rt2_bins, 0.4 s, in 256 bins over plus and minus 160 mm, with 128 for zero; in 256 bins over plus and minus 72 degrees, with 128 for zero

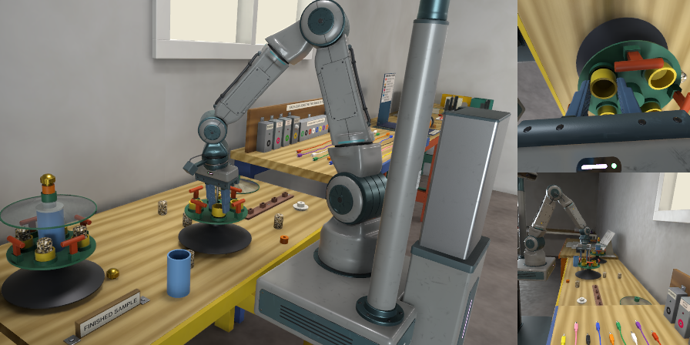R 422 53 133, 1 -18 -98, 100 5 0, 36. Base. Camera -296 884 570, 56 -78 -29, -80 -60 7

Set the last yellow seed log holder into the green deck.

0 127 128 121 128 128 128 179 128 128 128
